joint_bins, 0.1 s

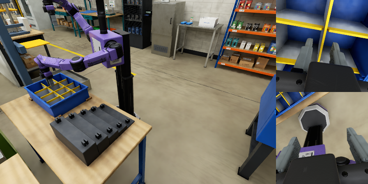R joints 160 38 63 89 22 -147 107, 379 -193 545, 0 0 -100, 0 -100 0, 94. L joints 82 2 93 60 -64 -107 110, 562 -37 115, 0 0 -100, 32 -95 0, 36. Torso joints 765. Base. Camera 547 1238 763, -46 -68 -57, -83 56 -1

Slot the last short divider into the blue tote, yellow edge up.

130 126 126 125 132 125 128 255 137 132 128 136 140 121 137 99 125 128 128 128
